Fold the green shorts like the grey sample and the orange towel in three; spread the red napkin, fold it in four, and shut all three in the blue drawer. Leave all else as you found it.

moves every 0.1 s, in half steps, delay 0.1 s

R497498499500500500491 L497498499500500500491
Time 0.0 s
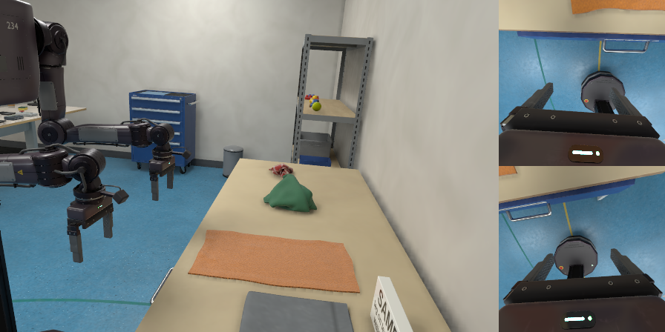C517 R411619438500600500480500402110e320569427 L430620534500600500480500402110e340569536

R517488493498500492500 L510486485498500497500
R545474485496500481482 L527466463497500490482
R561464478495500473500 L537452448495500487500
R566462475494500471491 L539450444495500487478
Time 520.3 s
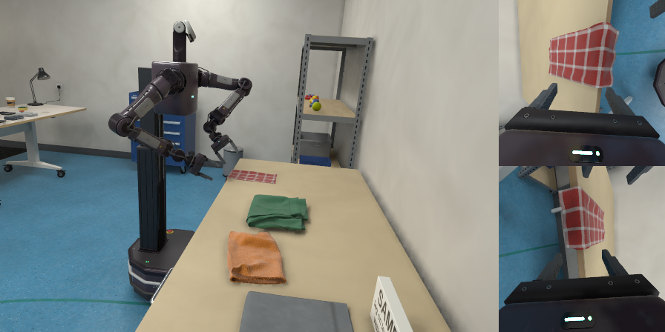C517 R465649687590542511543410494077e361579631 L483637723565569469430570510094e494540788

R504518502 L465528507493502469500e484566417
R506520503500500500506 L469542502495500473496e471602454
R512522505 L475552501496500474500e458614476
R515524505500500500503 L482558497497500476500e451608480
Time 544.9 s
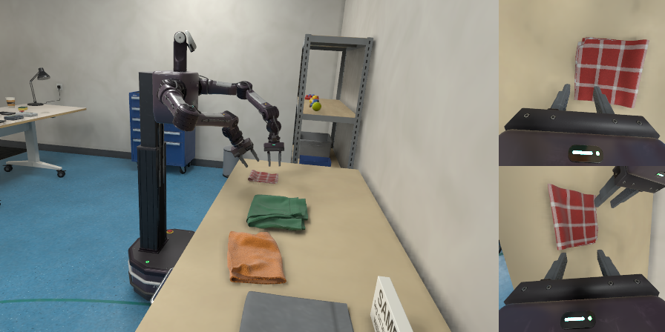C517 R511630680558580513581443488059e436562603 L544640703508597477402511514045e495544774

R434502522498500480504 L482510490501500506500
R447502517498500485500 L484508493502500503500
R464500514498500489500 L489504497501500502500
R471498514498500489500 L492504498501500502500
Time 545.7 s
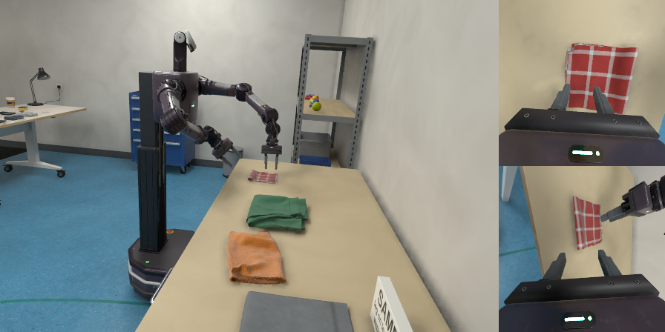C517 R491631686573567510568427490063e427566601 L539643700502598479401505514045e494546769

R473500509498502489500e528552532 L495504499501500502500
R471502510498502489503e517564537 L496504500501500502500
R468504512497502488500e500570535 L494504501
R464506514497502488500e463576531 L493506500499500503500
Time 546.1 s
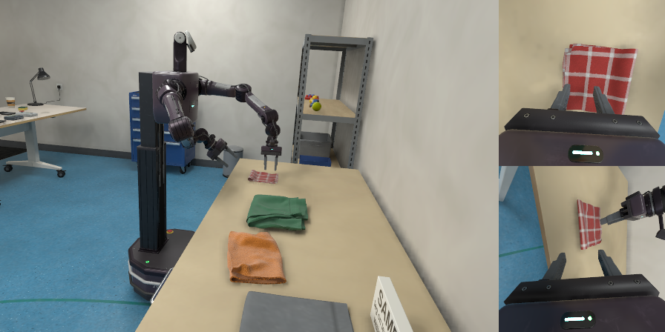C517 R485632688578562510563423491063e432576607 L538644699500598480401503514045e494547767

R464508514498502489500e425572523 L493506500
R459516517497500488500e405566524 L493508500
R453524523496500486500e403558529 L496510500500500500500
R448532526497500483500e415546536 L496514500501500502500
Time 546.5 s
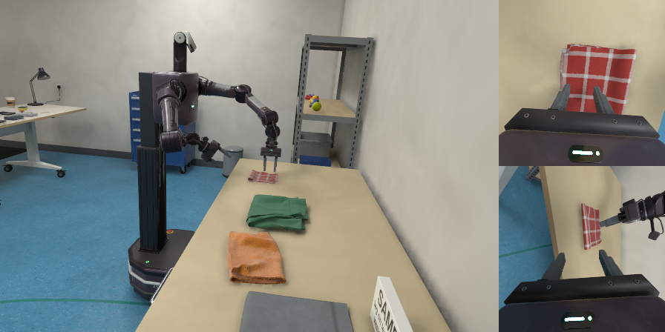C517 R477634691583555509556417492066e418592613 L537646698499598480401502514045e493549766

R446540530497500483500e429538537 L496516500
R447546531498500485500e437534539 L496516500
R450548534498500485500e441530542 L497516502499500503500
R462536527498500489500e456518533 L497512502
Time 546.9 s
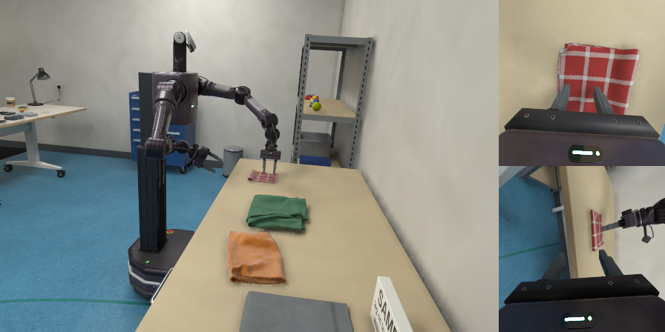C517 R466643697589545507545411494066e401602621 L537650698498598481401501514045e493551764

R482514513500500496500
R497502502
R500500500500500500500
hold
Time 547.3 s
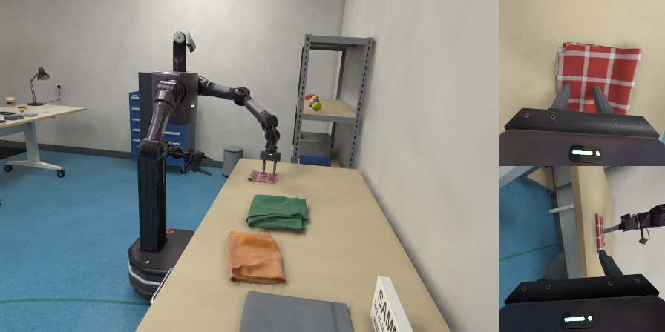C517 R461648700591540507541409494066e395604625 L537651698497598480401500514045e492552762

hold
L499500503
L499502503
hold
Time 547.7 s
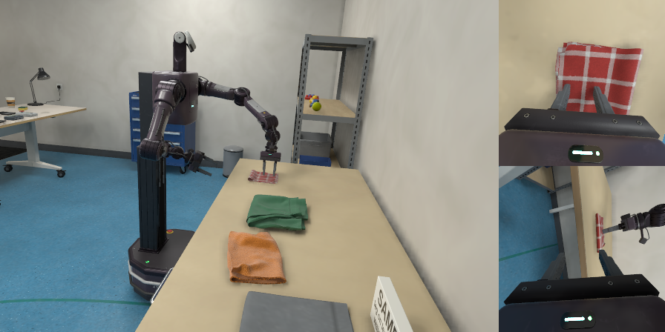C517 R461648700591540507541409494066e395604625 L537652698497598480401500514045e492552762

L497500502
L496500500
L498502501
L498502501
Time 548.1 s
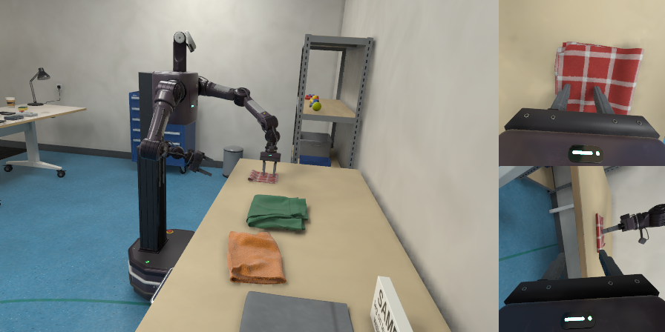C517 R461648700591540507541409494066e395604625 L537652698497598480401500514045e492553762

hold
L498500501
L498502501
hold
